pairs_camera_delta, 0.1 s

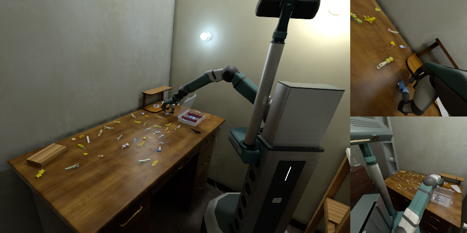R -58 -28 1474, -5 85 53, -88 -28 37, 16, tips 17 25 106, 17 68 107, 6 44 74. Base. Camera 1342, 8 -91 -41

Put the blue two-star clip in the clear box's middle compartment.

position x=-6 y=+12 z=+1 rotation rx=+0.0 ry=-0.6 rz=-0.2 grip=-1 thumb thumb_x=+0 thumb_y=+0 thumb_z=+0 index index_x=+0 index_y=+1 index_z=+0 middle middle_x=+1 middle_y=-1 middle_z=+0
